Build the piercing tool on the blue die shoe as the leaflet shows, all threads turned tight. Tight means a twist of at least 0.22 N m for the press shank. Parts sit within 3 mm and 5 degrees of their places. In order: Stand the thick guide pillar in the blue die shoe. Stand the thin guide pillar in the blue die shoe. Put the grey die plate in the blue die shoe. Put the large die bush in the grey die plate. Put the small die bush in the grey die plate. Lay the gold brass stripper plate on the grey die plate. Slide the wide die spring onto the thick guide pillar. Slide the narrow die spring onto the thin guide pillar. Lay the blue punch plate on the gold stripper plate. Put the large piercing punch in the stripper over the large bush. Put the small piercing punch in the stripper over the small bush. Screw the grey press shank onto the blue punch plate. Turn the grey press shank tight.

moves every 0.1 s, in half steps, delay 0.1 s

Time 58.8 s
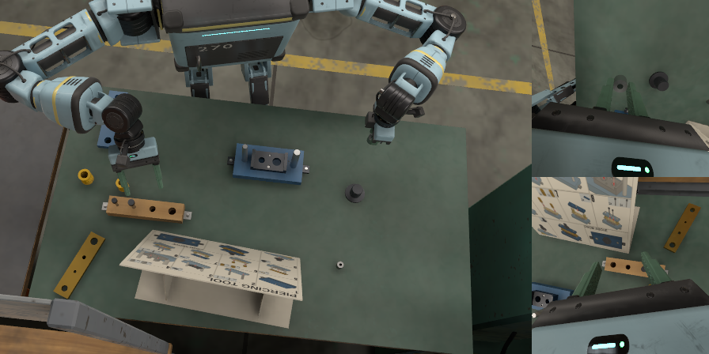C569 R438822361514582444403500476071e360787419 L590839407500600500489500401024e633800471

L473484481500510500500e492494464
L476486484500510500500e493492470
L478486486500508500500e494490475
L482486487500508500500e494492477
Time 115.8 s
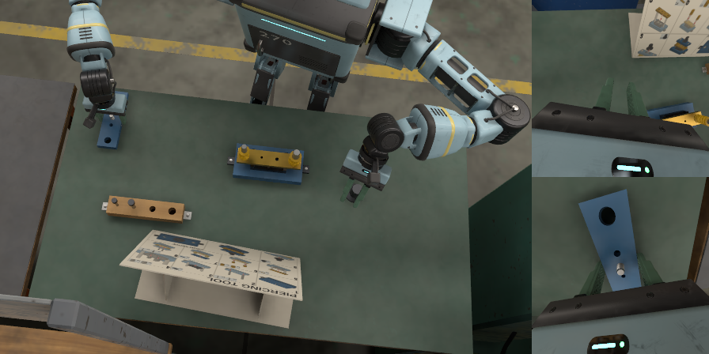C569 R403870432499600500401499510056e397793506 L566821354475582448410500544025e656785397

R546428487498478501500
R575418485500468500500
R596424482500462500500
R603436479500462500500
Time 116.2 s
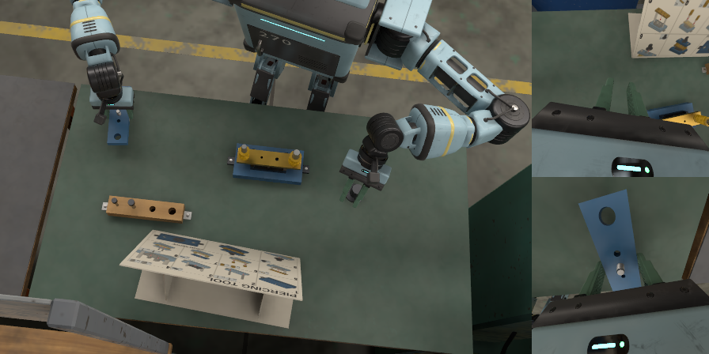C569 R415856430499600501400499490056e396791503 L566821354475582448410500544025e656785397

R605448478500462500500
R607450478499462498500e503496433
R609452479499462498500e508494423
R610454481500462500500e514496412
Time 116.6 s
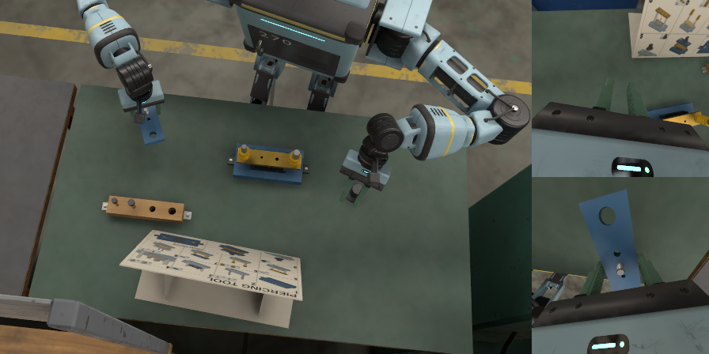C569 R435847426499600500406499466056e397792493 L566821354475582448410500543025e656785397

R612458480500462500500e521496402
R612462480500462500500e527494400
R610464481500464500500e538492396
R610464481500462500500e548490395
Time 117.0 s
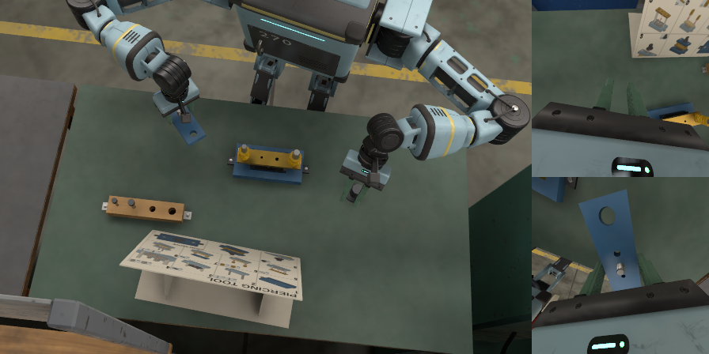C569 R461839421499600500422499437056e404791466 L566821354475582448410500543025e656785397

R612466480501462497500e559488395
R611468478499462498500e567486398
R612472480500462500500e577486403
R612474480500464500500e586486409
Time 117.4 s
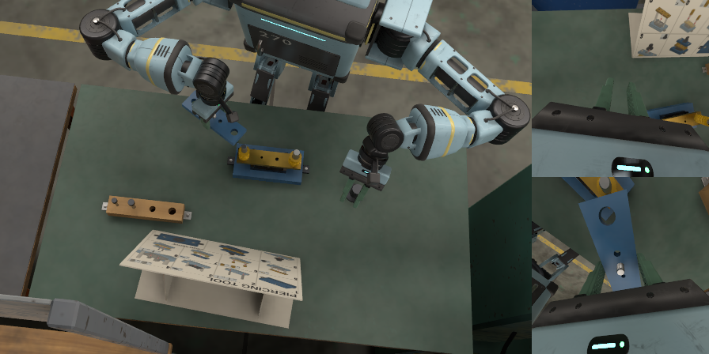C569 R486833417499600500444500417056e418789443 L566821354475582448410500543025e656785397

R614478479500464500500e591486417
R613486482500462500500e594490427
R610490481499462498500e597490439
R604500481499466498500e593496451
